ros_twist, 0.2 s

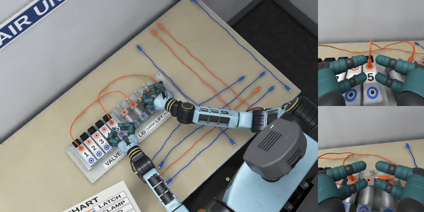R 627 -58 112, 94 5 -33, -2 -98 -19, 13, tips 19 -15 109, 19 15 109, -19 14 109, -19 -14 109. L 626 138 99, 95 -25 -17, -25 -97 0, 13, tips 19 15 109, 19 -14 109, -19 -15 109, -19 15 109. Base. Camera 133 336 1703, 24 -22 -94, -77 -64 -4

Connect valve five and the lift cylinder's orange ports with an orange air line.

right_twist: {linear: {x: -0.027, y: -0.050, z: 0.010}, angular: {x: 0.33, y: 0.37, z: -0.65}}
right_gripper: {position: 0.014}
right_thumb: {thumb_x: 0.000, thumb_y: 0.000, thumb_z: 0.000}
right_index: {index_x: 0.000, index_y: 0.000, index_z: 0.000}
right_middle: {middle_x: 0.000, middle_y: 0.000, middle_z: 0.000}
right_ring: {ring_x: 0.000, ring_y: 0.000, ring_z: 0.000}
left_twist: {linear: {x: -0.017, y: 0.002, z: 0.004}, angular: {x: 0.00, y: 0.00, z: 0.00}}
left_gripper: {position: 0.013}
left_thumb: {thumb_x: 0.000, thumb_y: 0.000, thumb_z: 0.000}
left_index: {index_x: 0.000, index_y: 0.000, index_z: 0.000}
left_middle: {middle_x: 0.000, middle_y: 0.000, middle_z: 0.000}
left_ring: {ring_x: 0.000, ring_y: 0.000, ring_z: 0.000}
cmd_vel: {linear: {x: 0.000, y: 0.000}, angular: {z: 0.00}}
